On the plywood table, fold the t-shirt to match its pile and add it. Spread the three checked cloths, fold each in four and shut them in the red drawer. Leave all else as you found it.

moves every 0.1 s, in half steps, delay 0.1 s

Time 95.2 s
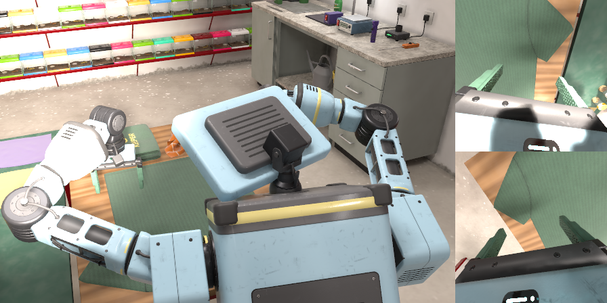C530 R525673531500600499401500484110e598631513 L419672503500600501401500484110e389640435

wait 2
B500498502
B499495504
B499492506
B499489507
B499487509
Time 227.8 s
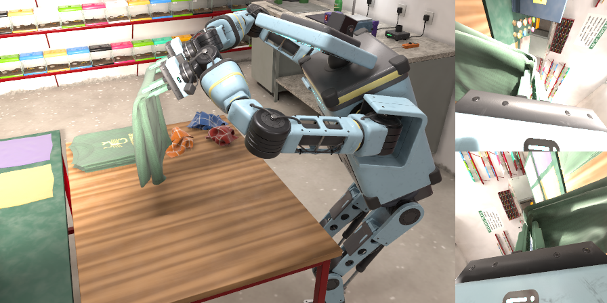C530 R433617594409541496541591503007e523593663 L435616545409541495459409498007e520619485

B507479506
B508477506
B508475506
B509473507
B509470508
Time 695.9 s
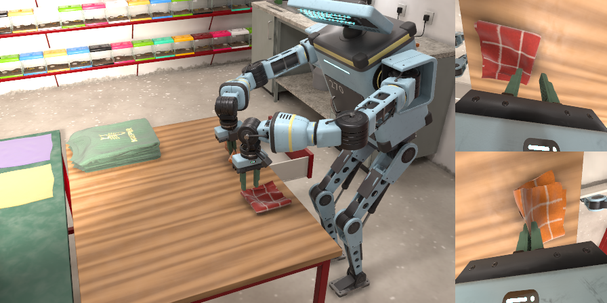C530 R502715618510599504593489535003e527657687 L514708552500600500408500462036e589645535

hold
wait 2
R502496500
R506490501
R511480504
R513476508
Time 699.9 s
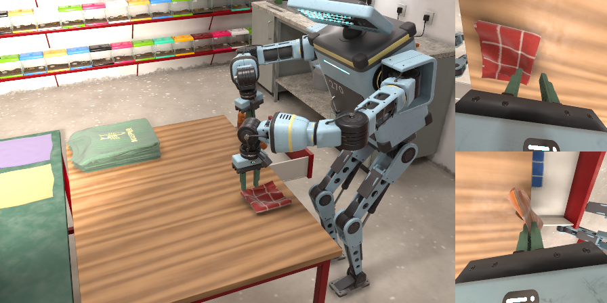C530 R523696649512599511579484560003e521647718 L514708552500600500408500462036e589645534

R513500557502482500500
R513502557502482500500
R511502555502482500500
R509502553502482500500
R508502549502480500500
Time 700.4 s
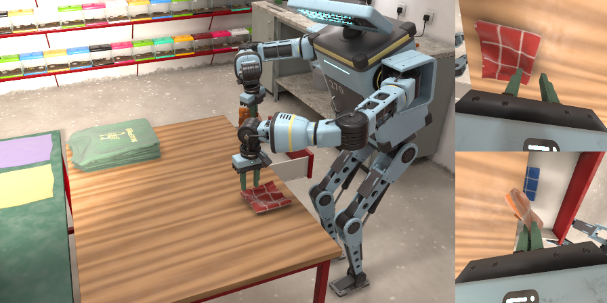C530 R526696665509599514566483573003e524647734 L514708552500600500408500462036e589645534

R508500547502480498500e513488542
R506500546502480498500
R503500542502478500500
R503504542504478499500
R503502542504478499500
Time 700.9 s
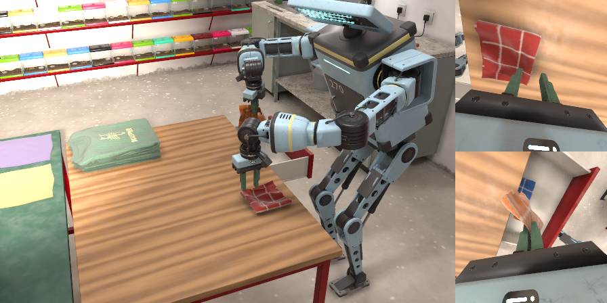C530 R528696678507598517550481585003e528645745 L514708552500600500408500462036e589645535

R501502542502478500500
R501502540502478500500
R500502538504478499500
R500504538504478499500
R500504538502478500500
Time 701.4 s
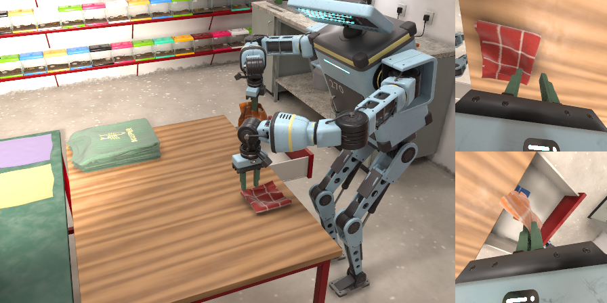C530 R528697688504598520533479592003e531644752 L514708552500600500408500462036e589645535

R498504539502478500500
R500504538502478500500
R502504538502478500500
R502504536504478499500
R502506536504478501500
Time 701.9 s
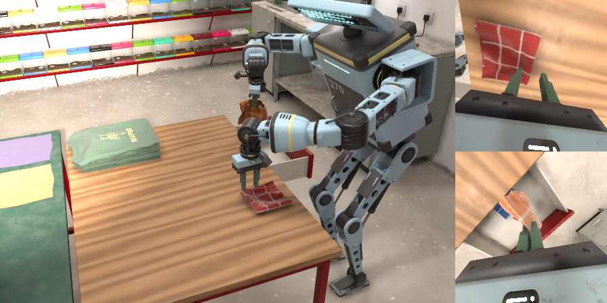C530 R529698699499597523511477597003e539642763 L514708552500600500408500462036e589645535

R504506536502476500500
R506506537502476500500
R508506537504478499500
R510510537504480499500
R512514536504478499500
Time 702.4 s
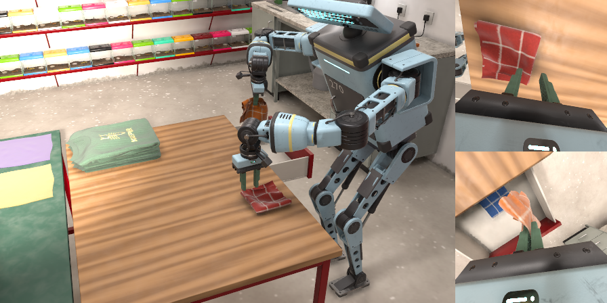C530 R531700709495597525490475596003e546641771 L514708552500600500408500462036e589645535

R514516536506478499500
R516518536506478497500
R516518534504480497500
R515518530504482499500
R512514522504486499500
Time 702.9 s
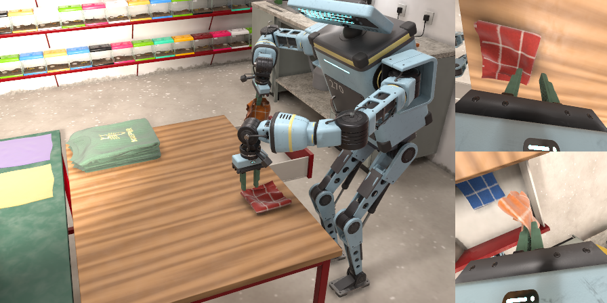C530 R535705718491596527471471592003e554640778 L514708552500600500408500462036e589645535

R509510517502490500500
R503504508500494500500
hold
R500500500
hold
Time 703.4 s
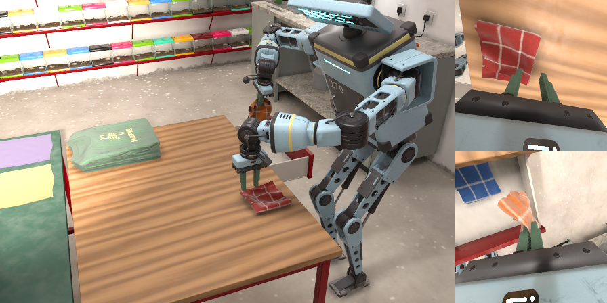C530 R536706721490596527467471590003e557639780 L514708552500600500408500462036e589645535

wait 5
R502508500
R502516502
R502526502
R502536502
R502540502
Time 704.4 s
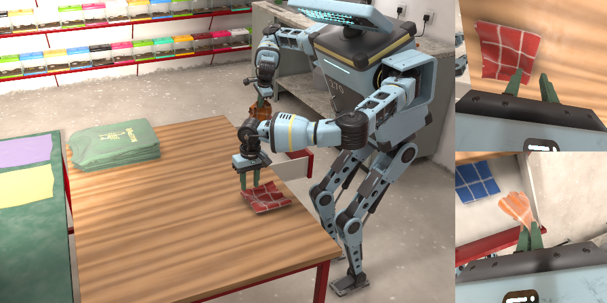C530 R536711721490596527467471590003e556641780 L514708552500600500408500462036e589645535

R505542503
R505544503504500501500
R502544502509500505500
R500544502511500504500e473522474
R500542502513500504500
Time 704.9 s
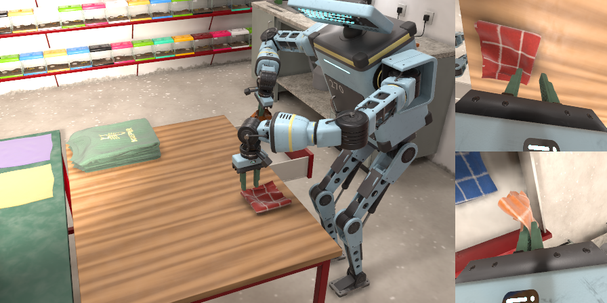C530 R537723722488594532468466588003e552646776 L514708552500600500408500462036e589645535

R500540500511500504500
R502542500511498504500
R502542498511500504500
R503540493511500504500
R506538489511500504500
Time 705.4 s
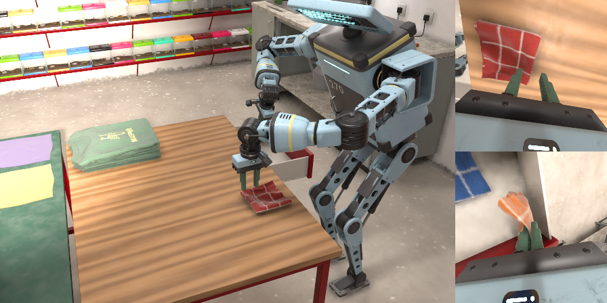C530 R538734722485590542469456584003e546654768 L514708552500600500408500462036e589645535

R507538483509500505500
R509538478
R508536476
R508536474498500498500
R510536472495500497500
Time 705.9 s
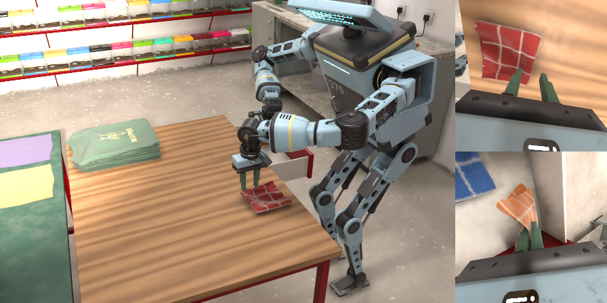C530 R540744716483587546470451582003e543663760 L514708552500600500408500462036e589645535

R510536474489500496500
R510534474485500494500
R508532476483500495500
R509530478481498493500
R507526483481498493500
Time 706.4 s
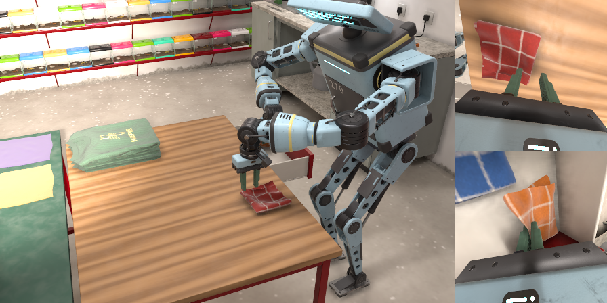C530 R542754709487593535468462587003e543667758 L514708552500600500408500462036e589645535

R506520487481500493500
R504516489481500493500
R502512489483500493500
R503508491487500494500
R501504496491500497500
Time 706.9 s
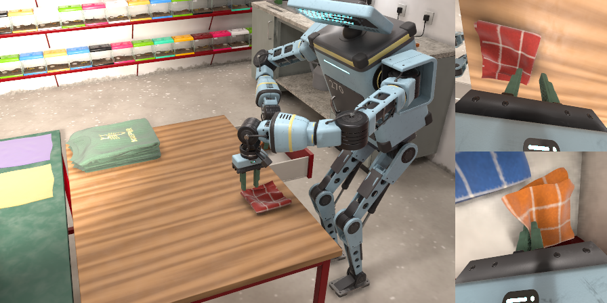C530 R543759706493598519466479592003e546666762 L514708552500600500408500462036e589645535

hold
R500500500498500498500
hold
hold
hold
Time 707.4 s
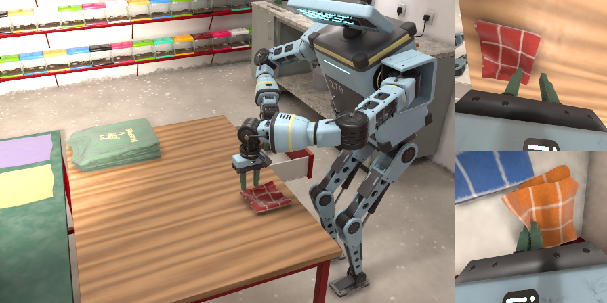C530 R544759706494599516466483593003e546665763 L514708552500600500408500462036e589645535

R502500498498500500510
R503500495496500499522
R505500491491498495500
R506498485487498496509
R507498481485500494500
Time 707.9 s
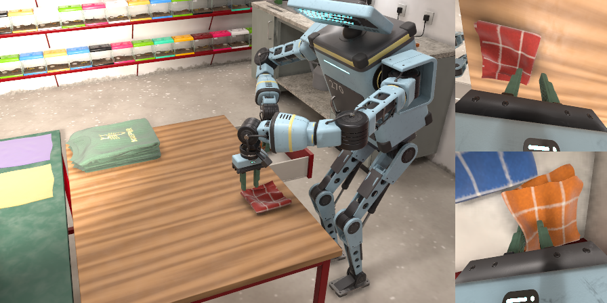C530 R544759704496599510465489593034e547664764 L514708552500600500408500462036e589645535

R510498474485500494500
R511500470487500496500
R513498467491500495500
R510490472
R507480479498500500500
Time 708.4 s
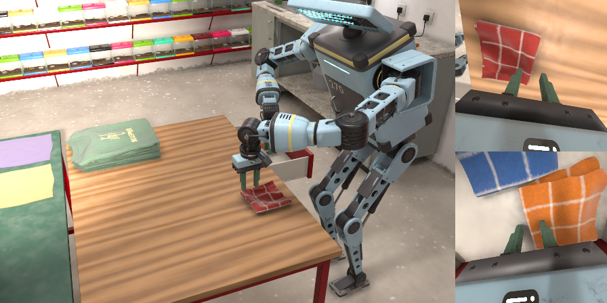C530 R547758696500600501465500594034e547665763 L514708552500600500408500462036e589645535

R504474489
R502470498
R498468502
R499466504500500500503e497478509
R499466504
